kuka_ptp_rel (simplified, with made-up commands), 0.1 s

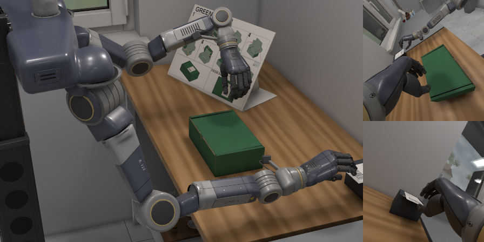R joints 51 35 -58 62 49 13 -15, 707 -361 898, 85 -5 -53, 52 -12 84, 24, tips 15 28 124, 21 66 125, 4 67 125, -12 67 122, -27 69 109. L joints 9 67 -28 47 69 -100 -66, 584 60 966, -8 -8 -99, 2 100 -8, 34, tips 15 -23 124, 21 -71 126, 4 -71 125, -13 -72 122, -27 -74 109. Torso joints 565. Base. Camera -192 -1319 1769, 35 79 -50, 91 -41 0

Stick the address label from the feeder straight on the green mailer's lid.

R: PTP_REL {A1 -1.89, A2 1.35, A3 -0.55, A4 -3.56, A5 -0.14, A6 3.10, A7 2.13}
R: GRIP(23.9)
L: GRIP(33.3)
